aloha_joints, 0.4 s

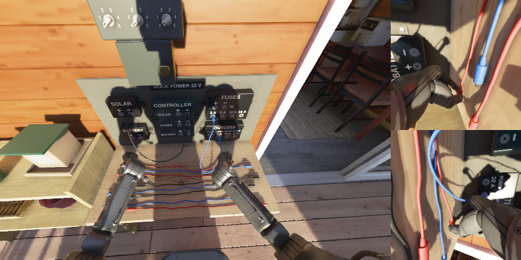R joints 7 16 -32 100 -30 -69 5, 511 -198 23, 23 -66 -72, 94 33 0, 1, tips 12 29 105, 13 49 106, 6 37 54, -8 34 49, -18 34 44. L joints 7 15 -14 93 -28 -62 0, 535 317 18, 10 69 -72, -99 14 0, 1, tips 13 -29 104, 13 -49 106, 6 -37 55, -8 -34 49, -18 -34 44. Torso joints 687. Base. Camera 135 -4 654, 70 -4 -72, -6 -100 0
[0.125, 0.265, -0.248, 1.629, -0.494, -1.081, 0.005, 0.01, 0.013, -0.029, 0.104, 0.013, -0.049, 0.106, 0.006, -0.037, 0.055, -0.008, -0.034, 0.049, -0.018, -0.034, 0.044, 0.129, 0.276, -0.562, 1.750, -0.530, -1.201, 0.092, 0.01, 0.012, 0.029, 0.105, 0.013, 0.049, 0.106, 0.006, 0.037, 0.054, -0.008, 0.034, 0.049, -0.018, 0.034, 0.044, 0.687, 0.000, 0.000, 0.000]

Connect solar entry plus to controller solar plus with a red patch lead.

[0.065, 0.458, -0.250, 1.894, -0.161, -1.071, -0.239, 0.00, 0.014, -0.040, 0.101, 0.015, -0.037, 0.102, 0.006, -0.037, 0.053, -0.009, -0.035, 0.047, -0.018, -0.035, 0.043, -0.142, 0.553, -0.610, 2.204, -0.400, -1.116, -0.047, 0.00, 0.014, 0.047, 0.098, 0.016, 0.030, 0.098, 0.006, 0.038, 0.052, -0.008, 0.036, 0.047, -0.018, 0.034, 0.043, 0.687, 0.000, 0.000, 0.000]
